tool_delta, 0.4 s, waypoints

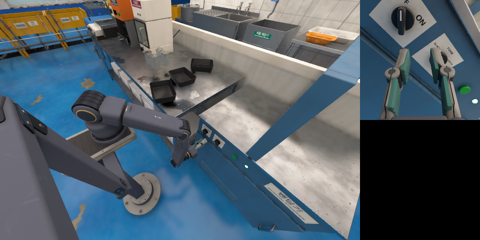R 154 706 406, 78 0 62, 37 -80 -47, 29. Camera 1402, 0 77 64, 100 0 0

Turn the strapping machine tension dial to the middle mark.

R454535507499499488500
